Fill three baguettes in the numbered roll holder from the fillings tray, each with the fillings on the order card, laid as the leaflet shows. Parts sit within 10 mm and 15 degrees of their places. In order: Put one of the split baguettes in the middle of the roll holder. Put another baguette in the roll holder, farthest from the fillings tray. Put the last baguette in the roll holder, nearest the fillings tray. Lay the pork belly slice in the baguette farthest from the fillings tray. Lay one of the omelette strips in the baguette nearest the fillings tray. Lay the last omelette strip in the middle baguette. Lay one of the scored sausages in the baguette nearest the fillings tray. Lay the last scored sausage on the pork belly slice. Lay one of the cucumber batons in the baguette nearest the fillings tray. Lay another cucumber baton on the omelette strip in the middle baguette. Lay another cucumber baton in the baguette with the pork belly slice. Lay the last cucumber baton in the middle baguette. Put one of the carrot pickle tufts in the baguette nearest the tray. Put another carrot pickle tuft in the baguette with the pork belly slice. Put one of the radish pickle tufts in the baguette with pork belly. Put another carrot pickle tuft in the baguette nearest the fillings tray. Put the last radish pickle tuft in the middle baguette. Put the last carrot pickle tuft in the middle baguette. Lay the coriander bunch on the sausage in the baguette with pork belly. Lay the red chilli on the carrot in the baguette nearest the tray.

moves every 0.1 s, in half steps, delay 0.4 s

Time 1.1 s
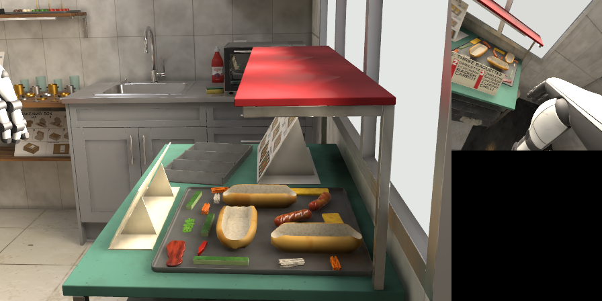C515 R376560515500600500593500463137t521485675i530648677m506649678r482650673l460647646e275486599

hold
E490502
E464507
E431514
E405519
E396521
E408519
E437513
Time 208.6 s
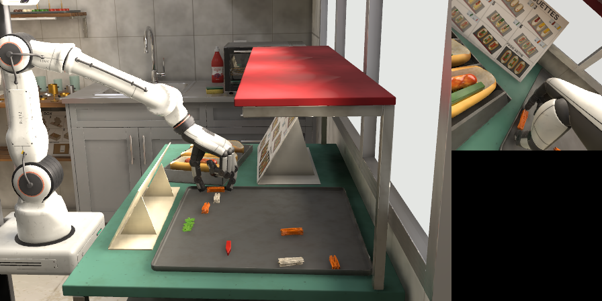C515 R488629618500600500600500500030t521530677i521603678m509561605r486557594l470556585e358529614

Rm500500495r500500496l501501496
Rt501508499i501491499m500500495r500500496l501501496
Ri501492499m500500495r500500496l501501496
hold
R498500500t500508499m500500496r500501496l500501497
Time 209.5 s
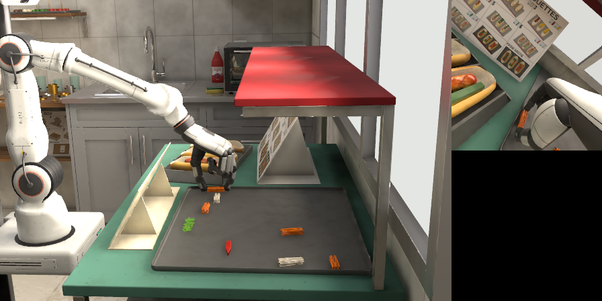C515 R488629618500600500600500500028t522532677i522600678m509561596r486557586l470557577e358529614

R484458557498512502500
R479456572498514502500t501508499m500502498r500502498l500501499
R466458579500516502500
R455468582500516502500
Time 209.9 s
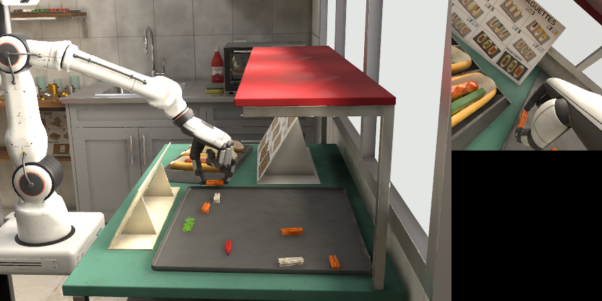C515 R487623621500600500600500498028t521532677i522600678m509562591r486558582l469559574e356529614

R447474584500514500500
R443484582502512500500
R445494574502512502500
R454504561502510502500
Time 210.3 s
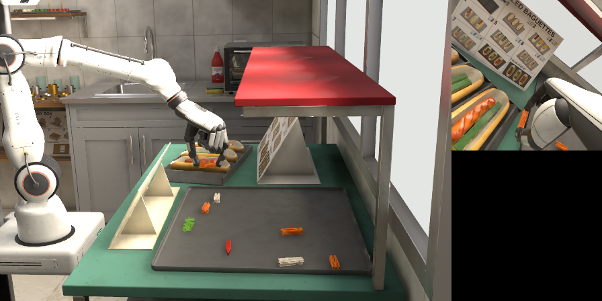C515 R480614639499600499599501485029t522532677i522600678m509564589r486560580l469560573e350530610

R469510546502506502500
R478512530501504504500
R489508513501502504500
hold
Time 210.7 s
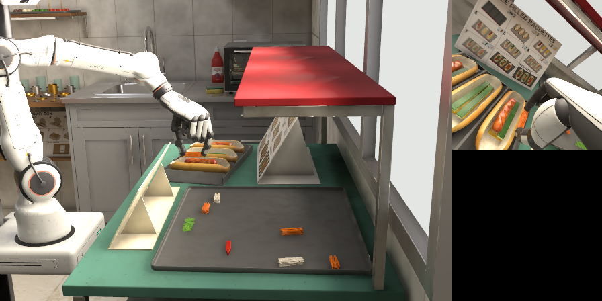C515 R469612656501600499597499475029t522532677i522600678m509564589r486560580l469560573e348531606

hold
hold
hold
R500512498
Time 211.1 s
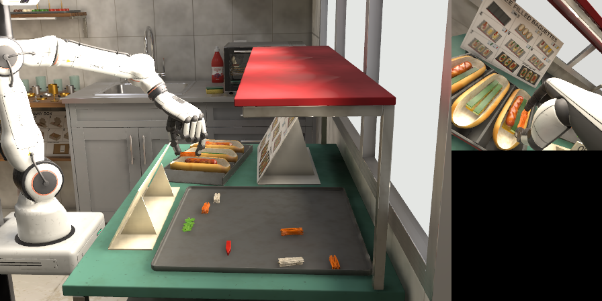C515 R466614660500600499596499473029t522532677i522600678m509564589r486560580l469560573e350530605

R500524498
R500528498502500502500
R500524498t501506499i500494499r500501500
Rt500502500i500498500
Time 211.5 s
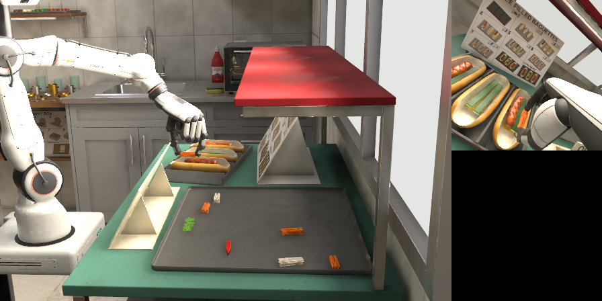C515 R466615660500600500596500473029t522532677i522600678m509564589r486560580l469560573e350530606

R500502498500500498500t500499500i500501500r500499500
Rt500499500r500499500
Rt500498500i500502500
Rt500497500i500502500
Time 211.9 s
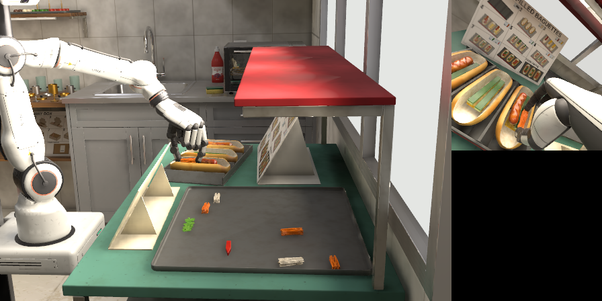C515 R466620660499600501596501473029t522532677i521600678m509564589r486560580l469560573e351530606

Rt500494500i500506500m500499503r500500502l500499502
Rt500493500i500505500m500499508r500497504l500500504
Rt499493500i500503500m500499508r500498508l500498505
Rm500500509r500499506l501497508
Rm500499508r500500504l501497505
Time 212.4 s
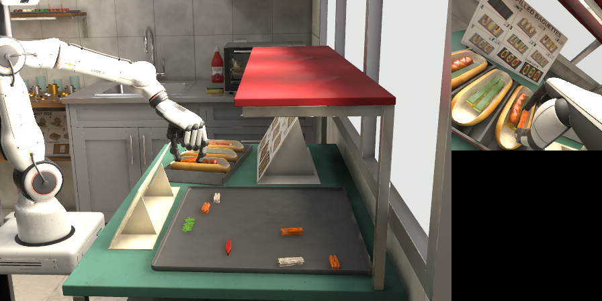C515 R466620660500600500596500473033t522530677i521604678m509564589r486559580l469560573e351530606

Rt500501500m500499507r500500503l501498504
Rt500502500r500500503l501500502
Rr500500503l501500502
Rm500500501r500500503l501500502
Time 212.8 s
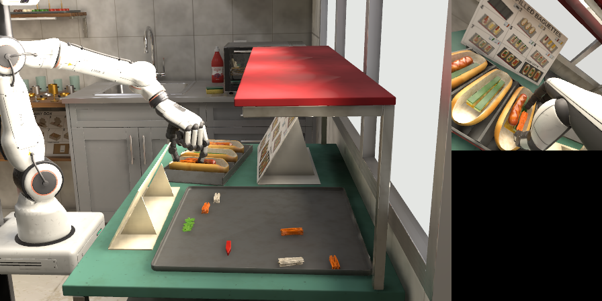C515 R466620660500600500596500473041t521523677i521608678m509563599r486557588l469557580e351530606

Rt500501500r499500503
Rl500500501
hold
hold
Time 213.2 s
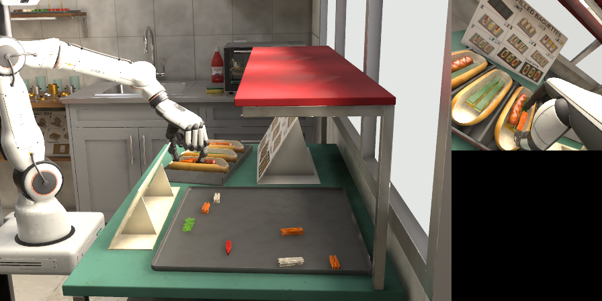C515 R466620660500600500596500473039t521525677i521608678m509562605r486557592l470556584e351530606

hold
R501488496500502500500
R503476493500504500500t500498500i500502500
R507476484498508500500
R509484475498512502500
R515488464498520502500
R520488451498526502500
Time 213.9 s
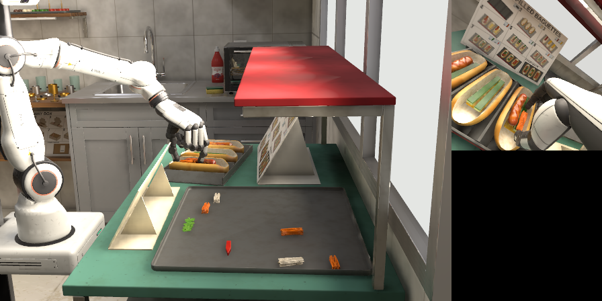C515 R466618659500600500596500472038t521525677i521608678m509562605r486557594l470556585e350530606

R520492442497530503500
R522494434496534501500
R520498432496534501500
R518500433496534501500
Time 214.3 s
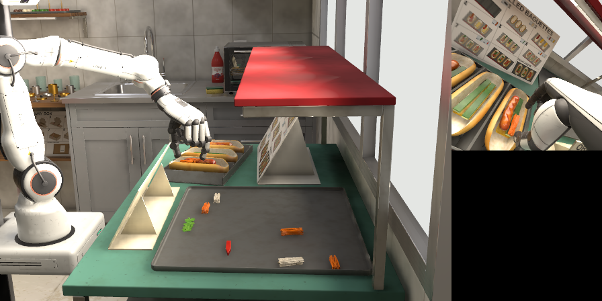C515 R469615653499600500592501461041t521524677i521609678m509562605r486557594l470556585e352530608

R516504433497536503500
R515506429496536501500
R515508429494536501500
R513508429494536501500
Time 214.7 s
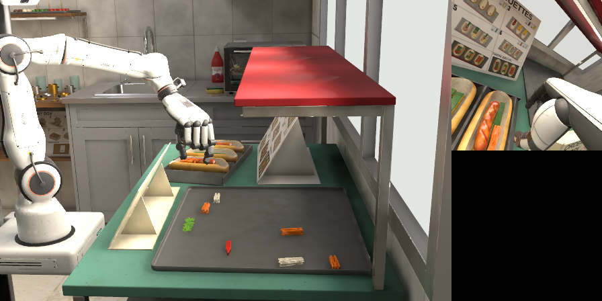C515 R473614639497600499579502439041t521523677i521610678m509562605r486557594l470556585e356529611

R513508429497534503500
R511508428497534503500
R511508428496536501500
R511510428496536501500t500502500i500498500
